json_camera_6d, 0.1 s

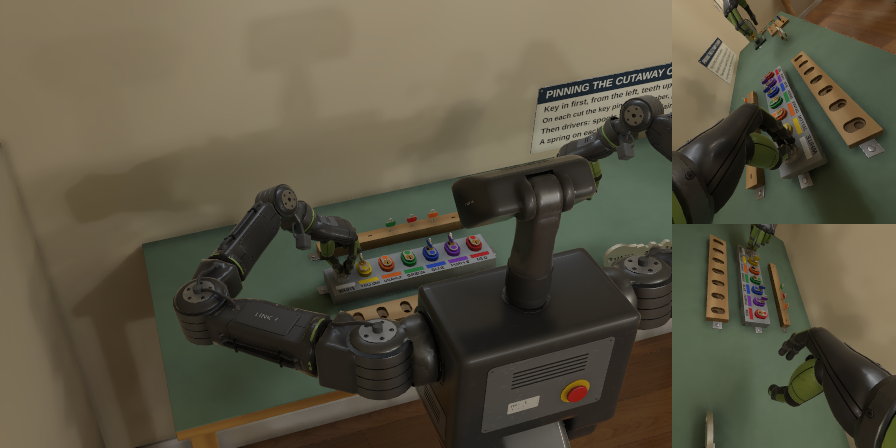R 490 -67 1718, 5 78 62, -95 -16 28, 50, tips 15 14 124, 24 79 125, 6 79 125, -10 40 66, -21 39 60. L 15 88 1699, 13 77 63, -94 30 -17, 0, tips 15 -40 123, 24 -52 126, 6 -53 125, -10 -43 56, -22 -42 51. Base. Camera 1998, -4 -78 -63
{"right": {"position": [0.490, -0.067, 1.718], "rotation": [-0.323, 0.602, -0.730, -0.945, -0.164, 0.283], "gripper": 0.050, "thumb": [0.015, 0.014, 0.124], "index": [0.024, 0.079, 0.125], "middle": [0.006, 0.079, 0.125], "ring": [-0.010, 0.040, 0.066], "little": [-0.021, 0.039, 0.060]}, "left": {"position": [0.015, 0.088, 1.699], "rotation": [0.321, 0.568, -0.758, -0.938, 0.300, -0.173], "gripper": 0.000, "thumb": [0.015, -0.040, 0.123], "index": [0.024, -0.052, 0.126], "middle": [0.006, -0.053, 0.125], "ring": [-0.010, -0.043, 0.056], "little": [-0.022, -0.042, 0.051]}, "base": [0.000, 0.000, 0.000]}

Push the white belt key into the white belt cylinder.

{"right": {"position": [0.490, -0.067, 1.718], "rotation": [-0.323, 0.602, -0.730, -0.945, -0.164, 0.283], "gripper": 0.050, "thumb": [0.015, 0.014, 0.124], "index": [0.024, 0.080, 0.125], "middle": [0.006, 0.079, 0.125], "ring": [-0.010, 0.040, 0.066], "little": [-0.021, 0.039, 0.060]}, "left": {"position": [0.015, 0.090, 1.701], "rotation": [0.323, 0.567, -0.758, -0.938, 0.299, -0.176], "gripper": 0.003, "thumb": [0.015, -0.036, 0.123], "index": [0.024, -0.056, 0.125], "middle": [0.006, -0.057, 0.124], "ring": [-0.010, -0.043, 0.056], "little": [-0.021, -0.042, 0.052]}, "base": [0.000, 0.000, 0.000]}
